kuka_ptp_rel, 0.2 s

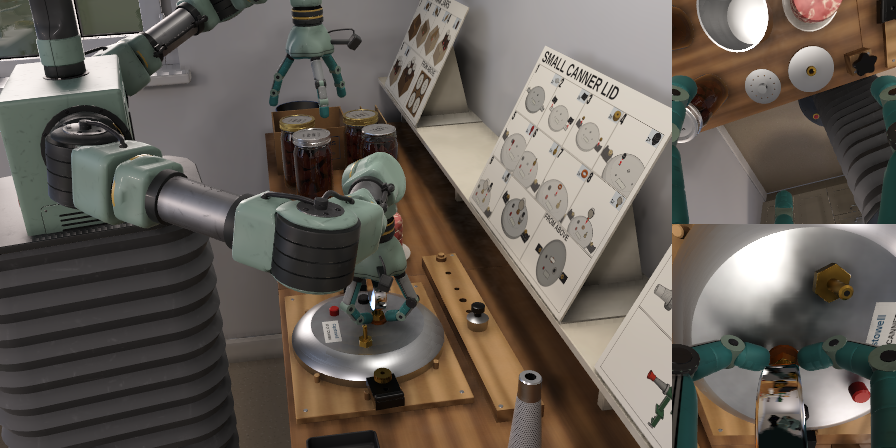R joints 81 52 -92 115 -130 101 73, 441 -252 42, 0 0 -100, -76 65 0, 25, tips 0 -21 132, 18 10 132, -18 11 132. L joints 114 36 -91 102 -110 122 -64, 459 161 299, 0 0 -100, 0 -100 0, 142, tips 0 82 147, 71 -41 147, -71 -41 147. Torso joints 403. Base. Camera 129 -1177 673, 24 87 -43, 96 -29 -5

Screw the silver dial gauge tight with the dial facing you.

R: PTP_REL {A1 2.53, A2 -0.23, A3 -3.53, A4 -0.20, A5 1.99, A6 -2.69, A7 -22.40}
R: GRIP(26.4)
R: SET_index({index_x 0.7, index_y 1.0, index_z 0.0})
